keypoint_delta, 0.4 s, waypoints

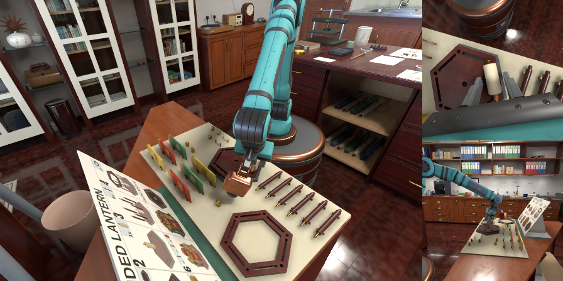R 126 493 548, 16 91 39, 92 0 -39, 46. Base. Camera 546, -3 58 81, 100 5 0

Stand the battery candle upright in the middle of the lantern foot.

R500502501537500484463500515
